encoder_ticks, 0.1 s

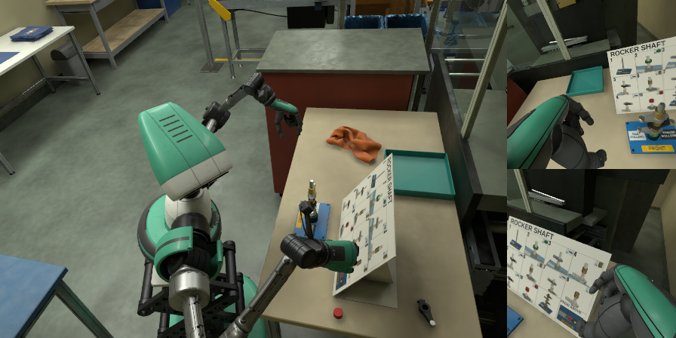R joints 142 86 -97 117 99 -73 56, 483 -279 1110, 9 50 -86, 98 -19 -1, 30, tips 15 16 124, 15 78 126, 6 44 74, -10 41 66, -21 39 59. L joints 103 74 -46 118 96 -91 53, 450 232 1144, 1 -34 -94, -100 -1 -1, 28, tips 16 -17 124, 15 -76 125, 7 -44 74, -10 -40 66, -21 -39 60. Torso joints 174. Base. Camera 292 -817 1922, 0 75 -66, 99 -10 -12
3665,3028,946,3379,3179,1220,2687,30,15,16,124,15,78,126,6,44,74,-10,41,66,-21,39,59,3221,2887,1530,3389,3144,1017,2656,28,16,-17,124,15,-76,125,7,-44,74,-10,-40,66,-21,-39,60,174,0,0,2048

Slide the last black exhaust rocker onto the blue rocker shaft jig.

3616,3015,930,3276,3196,1265,2564,30,15,16,124,15,78,125,6,44,74,-10,41,66,-22,40,59,3221,2887,1530,3388,3144,1017,2655,28,16,-17,124,15,-76,125,7,-44,74,-10,-40,65,-21,-39,60,174,0,0,2048
